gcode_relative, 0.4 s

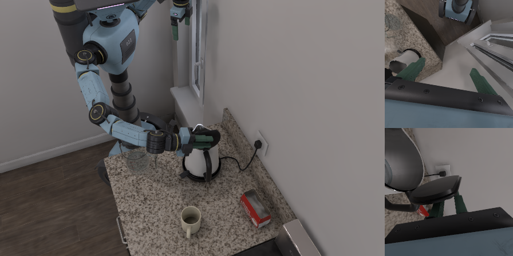R 702 -418 1207, 79 56 -26, 15 23 96, 24. L 421 -37 1396, 0 0 -100, 0 100 0, 110. Camera 948 -1164 2250, -25 58 -77, 92 39 0

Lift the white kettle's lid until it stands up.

T1 G91 G1 X1.0 Y0.2 Z0.0 A-0.4 B0.1 C-0.3 S40.6
